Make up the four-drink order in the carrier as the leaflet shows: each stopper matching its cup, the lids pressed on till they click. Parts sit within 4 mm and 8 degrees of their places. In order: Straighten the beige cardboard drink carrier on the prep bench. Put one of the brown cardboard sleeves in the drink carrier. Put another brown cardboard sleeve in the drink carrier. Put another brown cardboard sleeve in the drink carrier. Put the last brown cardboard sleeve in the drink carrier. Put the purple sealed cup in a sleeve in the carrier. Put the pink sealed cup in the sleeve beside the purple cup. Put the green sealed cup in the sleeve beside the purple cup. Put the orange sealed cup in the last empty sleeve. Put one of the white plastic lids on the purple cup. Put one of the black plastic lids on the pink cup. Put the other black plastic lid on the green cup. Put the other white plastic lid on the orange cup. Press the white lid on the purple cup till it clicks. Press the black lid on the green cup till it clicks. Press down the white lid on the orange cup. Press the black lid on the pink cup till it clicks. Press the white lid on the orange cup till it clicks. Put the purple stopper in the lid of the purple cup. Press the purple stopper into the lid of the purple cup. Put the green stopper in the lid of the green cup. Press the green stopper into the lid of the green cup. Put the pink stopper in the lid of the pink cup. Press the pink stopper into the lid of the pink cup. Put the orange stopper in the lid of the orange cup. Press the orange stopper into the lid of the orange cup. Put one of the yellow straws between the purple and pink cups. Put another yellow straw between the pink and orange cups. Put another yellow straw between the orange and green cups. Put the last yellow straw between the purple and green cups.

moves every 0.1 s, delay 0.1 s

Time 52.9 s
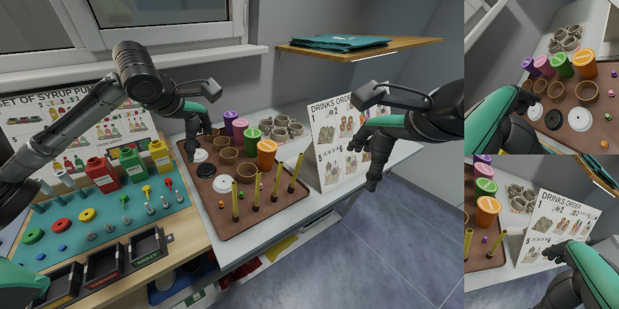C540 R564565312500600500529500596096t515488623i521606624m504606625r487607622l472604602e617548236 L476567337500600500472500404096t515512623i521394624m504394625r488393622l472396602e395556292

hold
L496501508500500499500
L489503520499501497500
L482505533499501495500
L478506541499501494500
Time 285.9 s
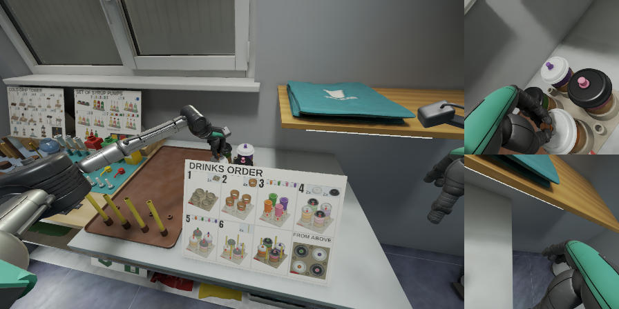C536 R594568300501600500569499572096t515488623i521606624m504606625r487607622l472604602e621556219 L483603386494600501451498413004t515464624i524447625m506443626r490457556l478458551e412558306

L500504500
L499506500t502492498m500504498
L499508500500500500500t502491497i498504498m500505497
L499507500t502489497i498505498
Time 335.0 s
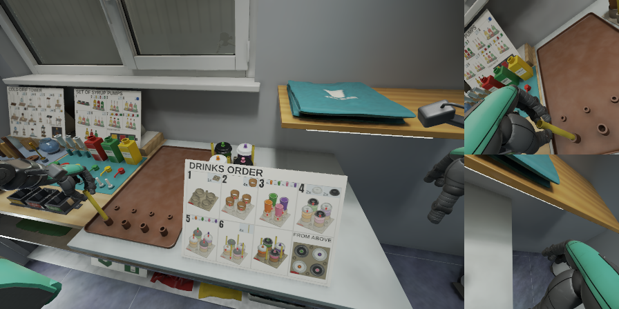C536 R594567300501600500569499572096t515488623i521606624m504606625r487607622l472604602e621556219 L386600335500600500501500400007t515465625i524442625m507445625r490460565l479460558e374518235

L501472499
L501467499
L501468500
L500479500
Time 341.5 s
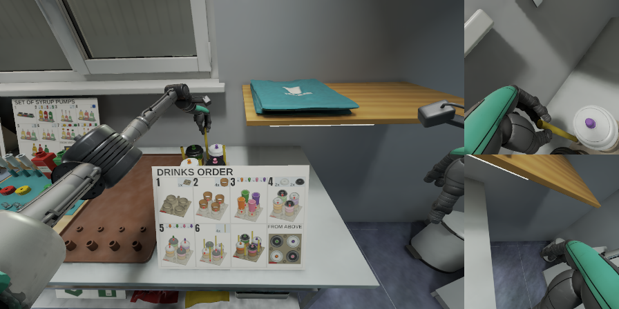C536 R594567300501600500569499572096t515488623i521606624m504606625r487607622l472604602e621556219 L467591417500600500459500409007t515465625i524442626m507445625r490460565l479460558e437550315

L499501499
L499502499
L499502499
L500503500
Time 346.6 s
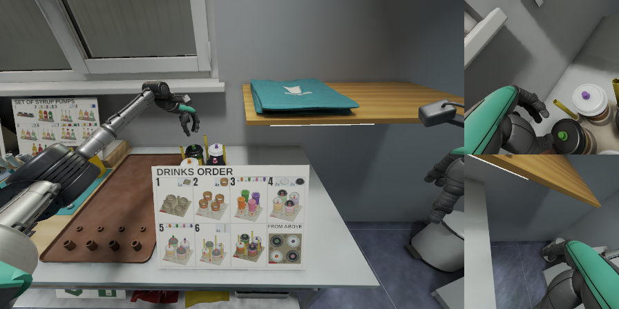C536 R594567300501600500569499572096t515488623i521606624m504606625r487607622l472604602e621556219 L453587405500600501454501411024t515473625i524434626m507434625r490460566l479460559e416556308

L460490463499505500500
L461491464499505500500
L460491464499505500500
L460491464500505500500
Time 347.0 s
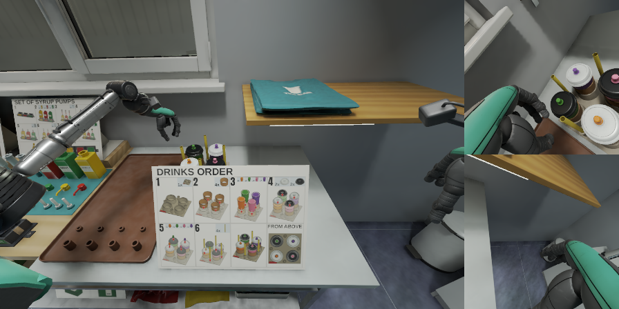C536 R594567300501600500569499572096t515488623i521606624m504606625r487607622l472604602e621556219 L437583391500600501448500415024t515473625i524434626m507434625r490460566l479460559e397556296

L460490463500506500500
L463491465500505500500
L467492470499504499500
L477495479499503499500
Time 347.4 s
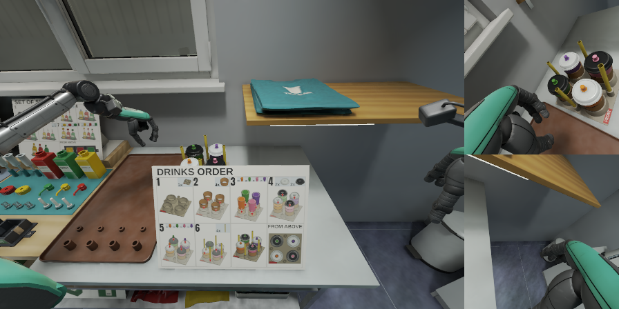C536 R594567300501600500569499572096t515488623i521606624m504606625r487607622l472604602e621556219 L421580376499600501442500418024t515473625i524434626m507434625r490460566l479460559e383550281

L488497490
hold
hold
hold
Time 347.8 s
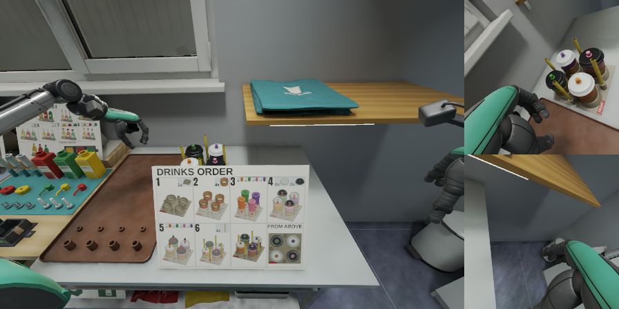C536 R594567300501600500569499572096t515488623i521606624m504606625r487607622l472604602e621556219 L416579372500600500441500419024t515473625i524434626m507434625r490460566l479460559e378545275

hold
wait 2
L499500500
hold
hold
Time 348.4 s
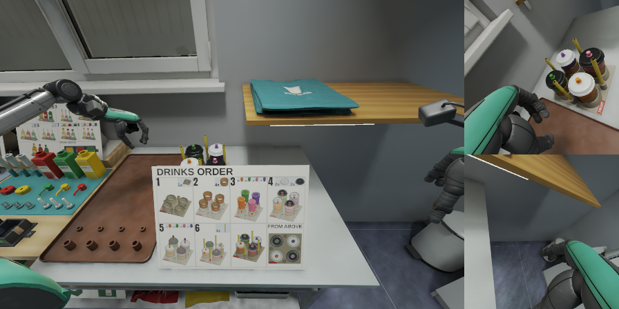C536 R594567300501600500569499572096t515488623i521606624m504606625r487607622l472604602e621556219 L416579372500600500441500419024t515473625i524434626m507434625r490460566l479460559e378545275

hold
hold
hold
hold
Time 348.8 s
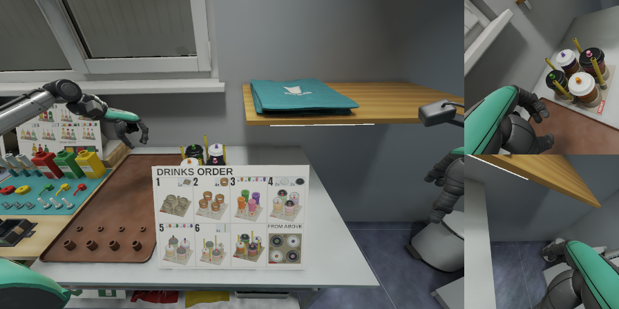C536 R594567300501600500569499572096t515488623i521606624m504606625r487607622l472604602e621556219 L416579372500600500441500419024t515473625i524434626m507434625r490460566l479460559e378545275

hold
hold
hold
hold
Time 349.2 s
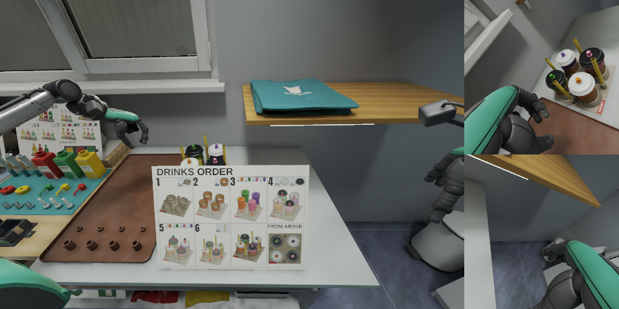C536 R594567300501600500569499572096t515488623i521606624m504606625r487607622l472604602e621556219 L416579372500600500441500419024t515473625i524434626m507434625r490460566l479460559e378545275

done
